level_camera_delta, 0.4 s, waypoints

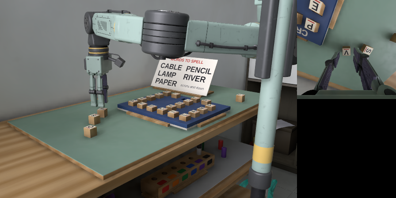R -158 264 960, 0 100 0, -29 0 -96, 40. Base. Camera 335, 0 27 96, 100 1 0

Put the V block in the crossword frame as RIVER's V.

R502521501500500500500 B500500500
